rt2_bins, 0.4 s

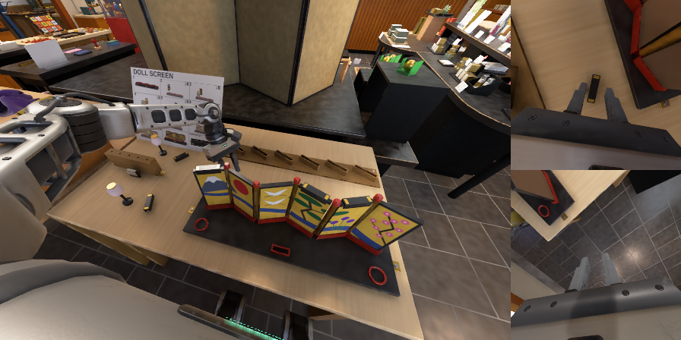R 390 -430 262, 0 0 -100, 91 -42 0, 24. L 479 211 52, -20 -35 -91, -86 50 0, 34. Base. Head 16 48. Camera 116 22 505, 64 18 -74, 28 -96 0

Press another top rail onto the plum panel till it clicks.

0 128 128 128 128 128 128 197 129 128 117 128 128 126 176 128 128 128 128 128
